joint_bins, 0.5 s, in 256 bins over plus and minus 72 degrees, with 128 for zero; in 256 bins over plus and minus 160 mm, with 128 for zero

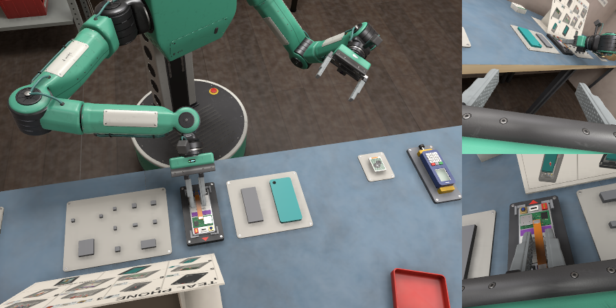R joints 97 59 -101 116 -146 80 92, 670 -360 858, 75 -36 -56, -44 -90 -1, 18. L joints 32 23 0 108 -92 78 -15, 615 176 914, 36 -92 -19, -85 -40 34, 110. Torso joints 431. Base. Camera 1087 -582 1755, -45 35 -82, 60 80 2

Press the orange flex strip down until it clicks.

129 128 129 128 129 129 127 20 128 128 128 128 128 128 128 255 128 128 128 128
